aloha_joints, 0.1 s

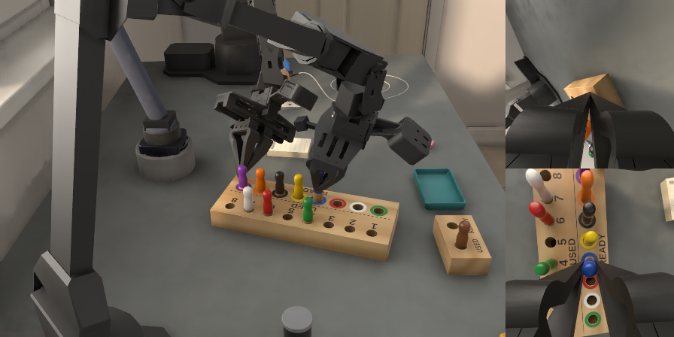R joints 49 16 102 18 64 53, 279 -130 64, -22 17 -96, 22 97 12, 12. L joints 72 26 105 81 23 -43, 151 -70 42, -17 -74 -65, 64 42 -64, 0. Camera 294 -779 494, -15 84 -53, 99 14 -5
[1.260, 0.447, 1.841, 1.405, 0.402, -0.753, 0.00, 0.859, 0.275, 1.783, 0.312, 1.122, 0.929, 0.19]

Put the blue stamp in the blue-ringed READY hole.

[1.260, 0.447, 1.841, 1.405, 0.402, -0.753, 0.00, 0.880, 0.326, 1.721, 0.266, 1.182, 0.989, 0.04]
